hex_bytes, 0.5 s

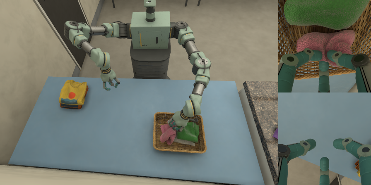R -241 826 530, -1 100 -8, -100 0 7, 36, tips 0 -26 146, 23 13 146, -23 13 146. L 150 925 278, -31 95 -11, 42 3 -91, 6, tips 0 13 145, 11 -6 143, -5 -5 146. Base. Camera 1835, -6 87 49, 100 7 0

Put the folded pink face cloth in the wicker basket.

8007FC7FF800800800BE880080080080080080080080080090689E84284B78B82BC89800800800800800800800800800800800800
